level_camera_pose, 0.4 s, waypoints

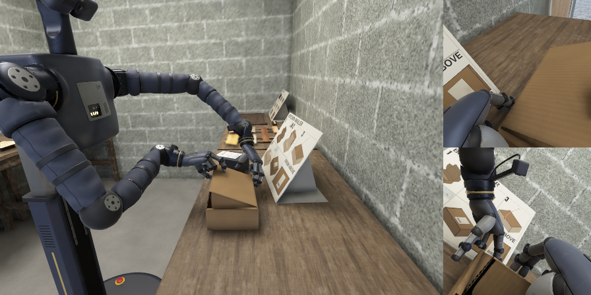R -33 363 810, 62 78 -1, 78 -62 -2, 37, tips 15 23 124, 24 74 125, 6 75 125, -10 41 61, -22 40 55. L 72 409 859, -40 88 -27, -69 -9 71, 96, tips 15 12 123, 24 -107 123, 6 -106 125, -10 -40 66, -21 -39 60. Base. Camera 475, -1 31 95, 100 4 0
R492591453562578499578438498037t500500500i500500500m500500500r500500500l500500500 L518602465460588473431491571096t500500500i500500500m500500500r500500500l500500500 B500500500

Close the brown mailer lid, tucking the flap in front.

R492593452560580499580440498024t500504499i500499500m500499501r500500501l501500500 L518602465460588473431491572096i501505502l501500500
